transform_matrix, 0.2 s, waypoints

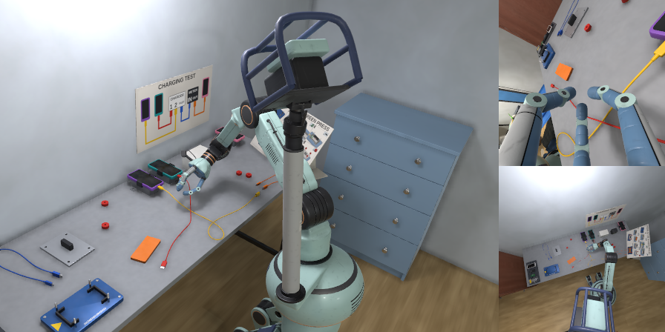R 492 18 103, 5 87 -49, 10 -49 -87, 21, tips 0 -19 147, 16 9 147, -16 9 147. Base. Camera -420 1078 1072, 43 -74 -51, -82 -56 11
matrix: 0.994 0.098 0.053 0.492 0.002 -0.491 0.871 0.018 0.111 -0.866 -0.488 0.103; gripper: 0.021; thumb: 0.000 -0.019 0.147; index: 0.016 0.009 0.147; middle: -0.016 0.009 0.147
base: 0.000 0.000 0.000

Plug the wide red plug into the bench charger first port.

matrix: 0.942 0.297 -0.153 0.458 0.307 -0.588 0.748 0.068 0.133 -0.752 -0.645 0.093; thumb: 0.000 -0.020 0.147
base: 0.000 0.001 0.000
